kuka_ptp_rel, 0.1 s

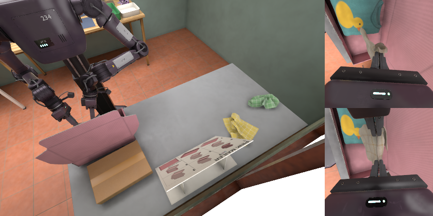R joints -21 10 -23 130 4 -76 107, 399 -87 208, 46 19 -86, 88 1 48, 2. L joints 21 35 -52 122 -51 -59 22, 399 1 210, 44 -36 -82, 88 0 47, 2. Torso joints 870. Base. Camera 943 183 885, -52 22 -83, 45 89 -4

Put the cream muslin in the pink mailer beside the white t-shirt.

R: PTP_REL {A1 0.01, A2 -0.43, A3 1.35, A4 -0.63, A5 -0.37, A6 0.89, A7 -0.80}
R: GRIP(0.0)
L: PTP_REL {A1 1.01, A2 -1.40, A3 -1.78, A4 -1.64, A5 2.71, A6 -1.11, A7 -1.66}
L: GRIP(0.0)
